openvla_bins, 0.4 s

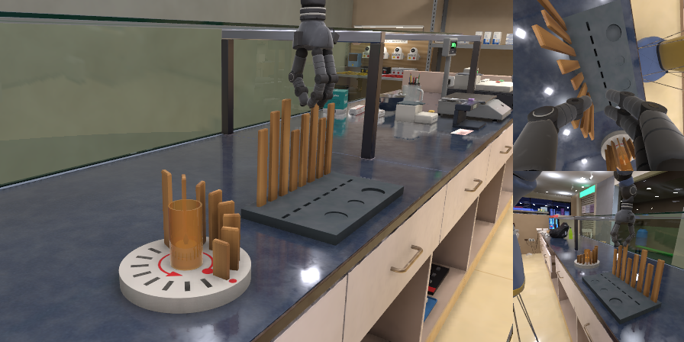R 130 -176 1130, 0 97 23, 56 19 -80, 22, tips 0 -23 177, 15 21 178, -15 21 178. Base. Camera 423, 2 -96 -28

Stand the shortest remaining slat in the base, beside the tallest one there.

113 142 167 131 76 112 37 128 128 128 128 128 128 128 128 128 128 128 128
